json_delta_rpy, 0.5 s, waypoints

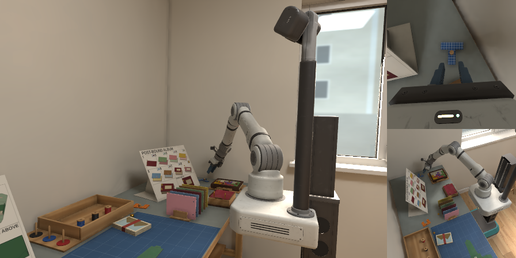R 495 -592 881, 51 -20 -84, -36 -93 0, 31. Camera -40 1089 1277, 37 -93 -6, -93 -37 3

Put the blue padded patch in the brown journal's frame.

{"arm": {"position": {"x": 50.3, "y": -20.8, "z": -55.9}, "rotation": {"roll": 0.1, "pitch": 0.1, "yaw": 1.0}}}
